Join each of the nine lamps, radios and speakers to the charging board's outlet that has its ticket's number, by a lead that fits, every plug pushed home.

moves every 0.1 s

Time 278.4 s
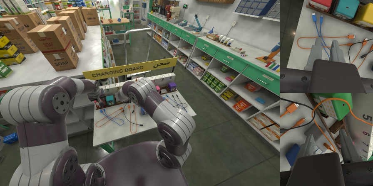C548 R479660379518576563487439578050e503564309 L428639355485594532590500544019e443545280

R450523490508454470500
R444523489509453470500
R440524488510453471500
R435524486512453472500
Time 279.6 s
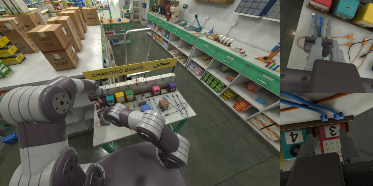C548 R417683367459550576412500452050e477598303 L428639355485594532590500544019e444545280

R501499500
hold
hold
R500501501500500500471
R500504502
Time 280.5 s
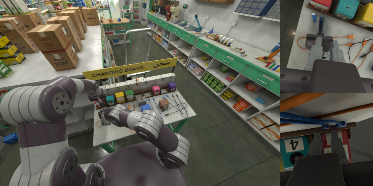C548 R416687369458550575413500451021e477603304 L428639355485594532590500544019e444545280

R501507499
R501504499
R501503499
R501502499
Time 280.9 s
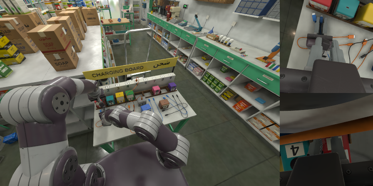C548 R416690369458550575413500451021e476605305 L428639355485594532590500544019e444545280

hold
R501501500
R501501500500500500480
hold
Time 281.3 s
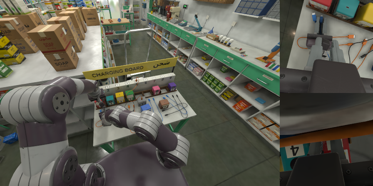C548 R416690369457550576413500451011e476606305 L428639355485594532590500544019e443545281

hold
hold
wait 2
R503496497
R505490493499501500500
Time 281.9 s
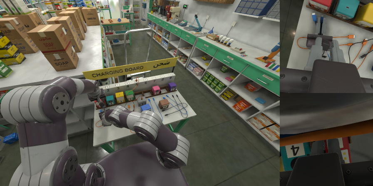C548 R416690369458550575413500451012e477605305 L428639355485594532590500544019e443545281

R510482489498503501500
R517476488497507503500
R528476492492516508500
R538479497487525513500
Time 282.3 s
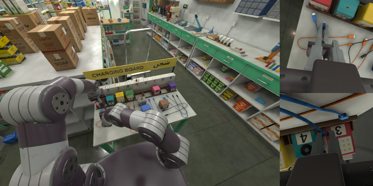C548 R422683365461552576410494458012e479594301 L428639355485594532590500544019e444545280

R545483503482534519500
R550486508480542523500
R549488508479546525500
R545488507480546527500
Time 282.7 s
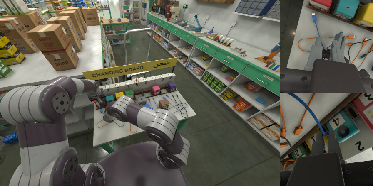C548 R441676366483564575409462513012e486581302 L428639355485594532590500544019e443545280

R540487505482547528500
R536487504483547528500
R530488502485547528500
R525488501486547529500
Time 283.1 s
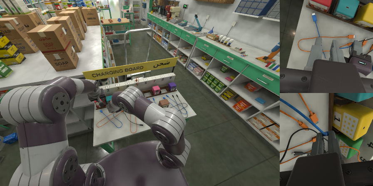C548 R458671369501581559470444577012e493572306 L428639355485594532590500544019e443545280

R521488500487547530500
R518488499488547529500
R515488498489547529500
R513489497489547529500
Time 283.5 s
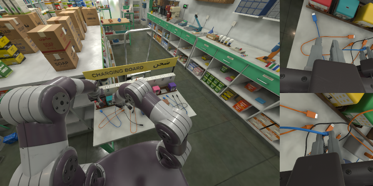C548 R466666368498590543549463579012e501565308 L428639355485594532590500544019e443545280

R511489497491544527500
R509490497492538524500
R507493497494529518500
R504495498497518511500 L500499499500500501530
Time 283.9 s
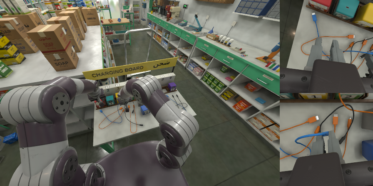C548 R470663367488592536591496541012e507560308 L428639355485594532590500544019e443545280

R502498498499509505500 L499500499500501501500
L497501499498504503500
L489507499493511509500
L481513500488519516500
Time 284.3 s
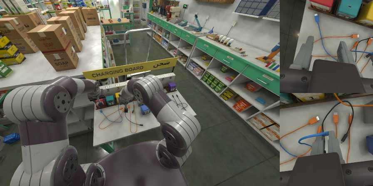C548 R470662367487592536594500533012e508560308 L425640355481594529593507536049e443546282

L472520499482528523500
L466524499477535528500
L464526499475539530500
L466527499475540530500
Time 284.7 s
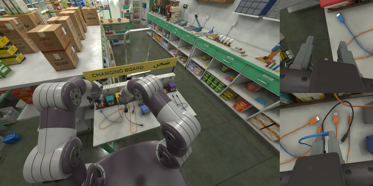C548 R470662367487592536594500533012e508560308 L414649355461591516591541490049e442554294

L470527500475541530500
L475527502476542530500
L482529503477543529500
L490529505477543528500
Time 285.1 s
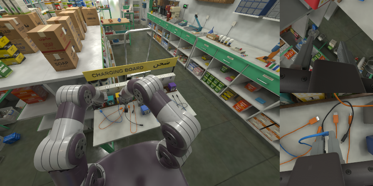C548 R470662367487592536594500533012e508560307 L400663355433572519534553422049e443566303

L500528507478544527500
L507529509479546527500
L516529512481546525500
L523528514483544523500
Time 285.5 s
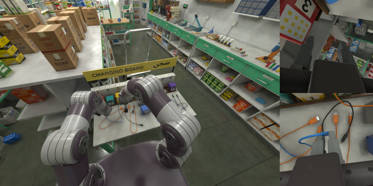C548 R470662367487592536594500533012e508560308 L402676360430555546460523411049e444580308

L524522512488536518500
L520516509492528512500
Re500499501 L512508504495516506500e497510496
L505503501498507502500e499504495
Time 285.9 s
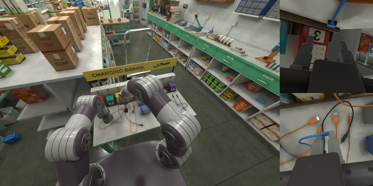C548 R470662367487592536594500533012e508560308 L409683364442550564427501432049e444587308

Le499501497
hold
hold
hold
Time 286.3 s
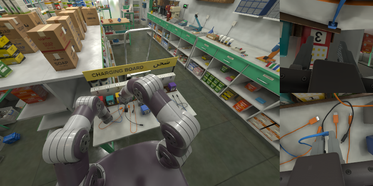C548 R470662367487592536594500533012e508559308 L410683364444551565424500435049e444587307

L500501499501498500479
L498504498501496500500
L497508498500495501500
L497511498500494501500
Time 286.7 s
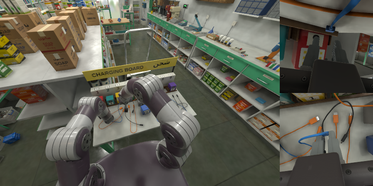C548 R470662367487592536594500533012e508559308 L409685364440550563427500431028e445589309

L498512499
L499511499500498500500
L500507498
L500504499
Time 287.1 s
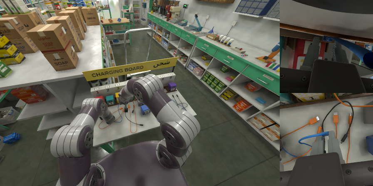C548 R470662367487592536594500533012e508559308 L408690363438550560430500428028e446594310

L500502499
L500501499
L501501499
hold
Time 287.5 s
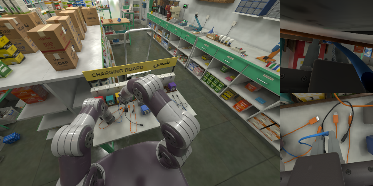C548 R470662367487592536594500533012e508559308 L408691364438550560430500428029e446595311

hold
L500500499500500500471
hold
hold
hold
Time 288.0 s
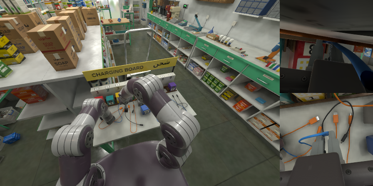C548 R470662367487592536594500533012e508559308 L408691364437550560430499428016e445595311

hold
hold
L503495497e502496494
L506488494501499499500e504490489
L506480490502497499500e506483488
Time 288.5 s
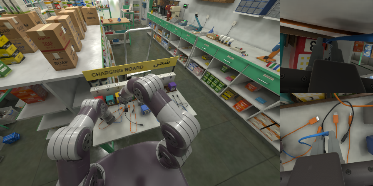C548 R470661367487592536594500533012e508559307 L410687362437550560431501428016e447593308

L502475486503492497500
L489472483506482493500
L475471482510471489500
R500498500 L464470483515461484500
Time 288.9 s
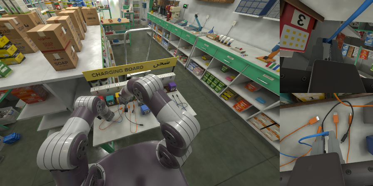C548 R470662367487592536594500533012e508559308 L403676355427552545458518411016e447583304

R500497499 L460472484519455481500
R500493499 L464472486522452480500
R500488499 L471471487523452479500
R501483499 L479471489525453479500
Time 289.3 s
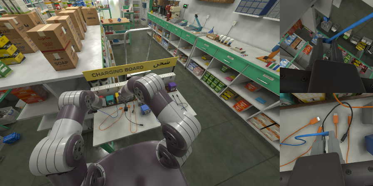C548 R470659367487592536594500533012e509558307 L390666350424564515522546414016e440572302

R501481499 L487472492526455479500
R500479499 L493472493528455479500
R495480498 L497471494529455479500
R475482496503501501500 L501472495530456479500
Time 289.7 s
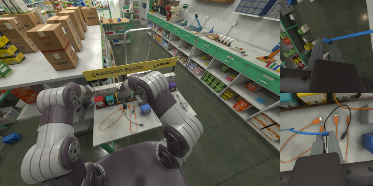C548 R468650367487592537594500533012e511553304 L387653347446584500582553481016e434562296

R453485497505502502500 L504472496531457479500
R434491510507502502500 L505473495531458479500
R425498525508502503500 L505474495531460480500
R435512537507502503500 L504478496527465483500
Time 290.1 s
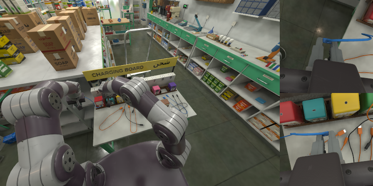C548 R440647374487588545596499529012e497562306 L389642346467593515583521552016e432552285

R455525541505501503500 L503482496522473486500
R477533531 L503487497515483491500
R492534516 L503492497508491495500
R500523505 L502496498503496498500
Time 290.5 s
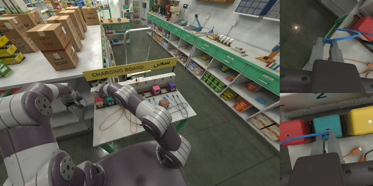C548 R431661384486587548596500529012e486579315 L390638345474593526570500571016e432548276

R502511501
hold
R502501500
hold
hold
